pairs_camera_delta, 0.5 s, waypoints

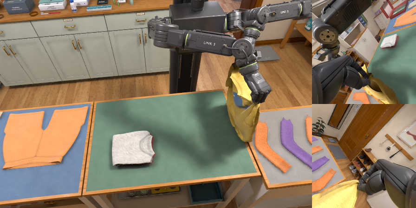R 370 -7 740, 13 77 63, 44 52 -73, 0, tips 12 26 105, 15 38 104, 5 38 53, -8 36 47, -18 35 43. L 351 -176 887, -3 73 68, 49 -58 65, 0, tips 12 -29 105, 14 -41 105, 5 -38 53, -9 -36 47, -18 -35 43. Base. Camera 1695, -4 -64 -77

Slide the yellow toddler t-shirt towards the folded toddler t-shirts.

R: position x=-149 y=+100 z=+94 rotation rx=+6.9 ry=-2.9 rz=+2.1 thumb thumb_x=+2 thumb_y=+20 thumb_z=-7 index index_x=+3 index_y=-17 index_z=-9 middle middle_x=+0 middle_y=+0 middle_z=+0 ring ring_x=+0 ring_y=+0 ring_z=+0 little little_x=+1 little_y=-1 little_z=+1 | L: position x=-145 y=+97 z=+93 rotation rx=+4.5 ry=+1.6 rz=-1.7 grip=+1 thumb thumb_x=+3 thumb_y=-22 thumb_z=-8 index index_x=+4 index_y=+19 index_z=-10 middle middle_x=+0 middle_y=+0 middle_z=+0 ring ring_x=+0 ring_y=+0 ring_z=+0 little little_x=+0 little_y=+0 little_z=+0 | base forward=+0 left=+0 turn_left=+0.0
